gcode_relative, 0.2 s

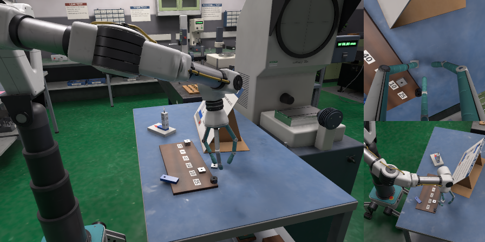R 669 -185 28, 10 -13 -99, 60 -78 17, 44, tips 0 -28 200, 25 14 200, -24 14 200. Base. Camera 422 -883 498, 14 91 -38, 99 -17 -3

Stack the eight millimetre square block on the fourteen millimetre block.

G91 G1 X-12.7 Y11.8 Z6.0 A4.5 B3.2 C0.2 S44.2
